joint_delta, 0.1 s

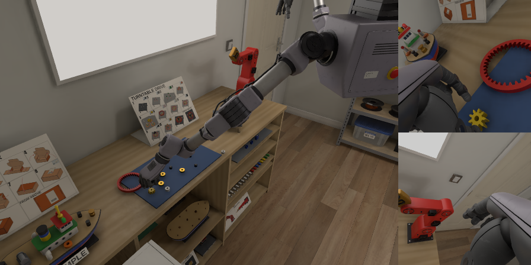R joints 78 -23 73 161 115 -173, 622 38 644, 0 0 -100, 100 0 0, 96, tips 15 -12 123, 26 105 124, 5 106 125, -16 106 122, -40 102 103. L joints -35 55 52 29 -38 109, 46 832 54, 0 0 -100, 34 -94 0, 23, tips 15 -20 124, 23 -72 126, 5 -44 74, -11 -40 66, -27 -38 59. Torso joints 762. Base. Camera -838 778 891, 82 -15 -54, -18 -98 0

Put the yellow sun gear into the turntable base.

L565469434479517451499t500499500i500501500m500500500r500500500l500500500 B500500500
